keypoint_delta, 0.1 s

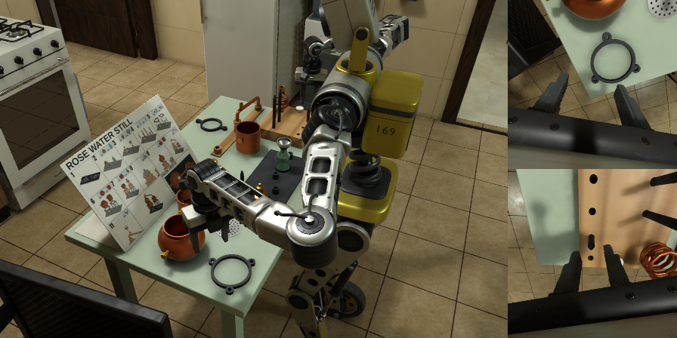R 204 807 1435, 0 100 -1, -98 0 19, 32. L -107 796 722, 0 100 0, 88 0 48, 66. Base. Camera 945, 0 62 78, 100 0 0

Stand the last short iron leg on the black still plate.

R502526502502500503502500504 L500500500 B500500500
